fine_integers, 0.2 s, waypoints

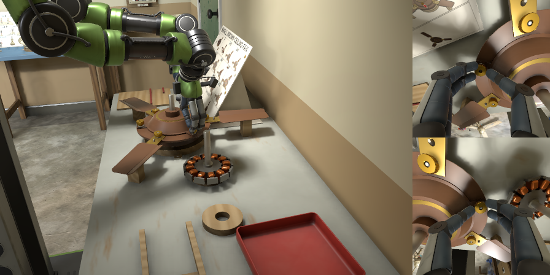R 474 -63 92, 1 -6 -100, 27 -96 6, 19, tips 0 -20 144, 12 16 145, -12 18 146. L 486 108 93, 4 6 -100, -46 -89 -7, 15, tips 0 17 143, 12 -14 145, -12 -16 146. Base. Camera 312 -995 526, 19 87 -45, 97 -23 -4
47435,-6310,9170,30498,4126,36,1925,0,-1963,14437,1151,1575,14482,-1152,1770,14640,48616,10791,9339,-29892,7299,-352,1529,0,1724,14264,1152,-1388,14483,-1151,-1641,14570,0,0,0

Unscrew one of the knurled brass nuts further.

47582,-6215,8991,30182,-6722,-121,1919,0,-1933,14423,1151,1570,14513,-1152,1783,14636,48471,10779,8839,-26738,15578,-324,1561,0,1979,14567,1151,-1491,14634,-1151,-1342,14670,10,16,4
